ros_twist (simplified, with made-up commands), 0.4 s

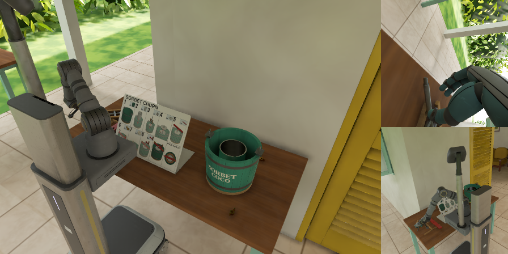R 339 423 788, 50 -28 -82, 49 87 0, 36, tips 13 15 104, 18 64 105, 3 63 105. Base. Camera -534 -837 1700, 69 43 -59, 53 -85 1

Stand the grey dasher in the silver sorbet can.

twist: {linear: {x: 0.029, y: 0.036, z: 0.024}, angular: {x: -0.12, y: 0.04, z: -0.28}}
gripper: {position: 0.036}
thumb: {thumb_x: 0.000, thumb_y: 0.000, thumb_z: 0.000}
index: {index_x: 0.000, index_y: 0.000, index_z: 0.000}
middle: {middle_x: 0.000, middle_y: 0.000, middle_z: 0.000}
cmd_vel: {linear: {x: 0.000, y: 0.000}, angular: {z: 0.000}}
